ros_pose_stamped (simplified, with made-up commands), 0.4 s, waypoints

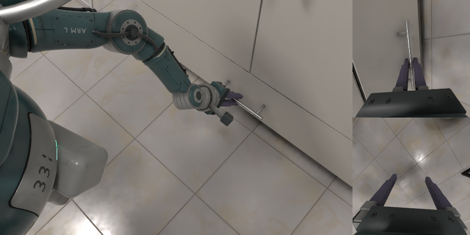R 300 -287 278, 11 11 -99, 2 -99 -11, 80. L 450 324 64, 58 35 -74, -53 -53 -66, 12. Camera 356 -140 889, -9 45 -89, 99 -2 -11
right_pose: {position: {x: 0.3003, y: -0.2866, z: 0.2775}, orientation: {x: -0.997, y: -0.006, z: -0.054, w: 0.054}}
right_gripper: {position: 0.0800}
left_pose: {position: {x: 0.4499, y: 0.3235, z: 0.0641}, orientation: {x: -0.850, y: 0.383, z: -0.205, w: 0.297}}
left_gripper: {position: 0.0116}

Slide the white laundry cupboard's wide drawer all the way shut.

right_pose: {position: {x: 0.2992, y: -0.2866, z: 0.2772}, orientation: {x: -0.997, y: -0.006, z: -0.054, w: 0.054}}
left_pose: {position: {x: 0.4486, y: 0.3231, z: 0.0641}, orientation: {x: -0.852, y: 0.383, z: -0.206, w: 0.292}}
left_gripper: {position: 0.0296}
